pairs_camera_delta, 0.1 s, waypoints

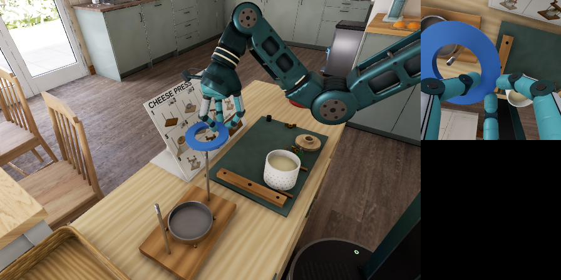R 29 -44 632, 5 79 62, 79 -41 45, 22, tips 0 -24 152, 15 8 150, -15 9 150. Base. Camera 626, -3 -79 -61

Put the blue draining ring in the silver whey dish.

position x=-47 y=+49 z=-37 rotation rx=+0.6 ry=-2.1 rz=-2.4 grip=-15 thumb thumb_x=+0 thumb_y=+18 thumb_z=-9 index index_x=-5 index_y=-13 index_z=-5 middle middle_x=+5 middle_y=-12 middle_z=-4 | base forward=+0 left=+0 turn_left=+0.0
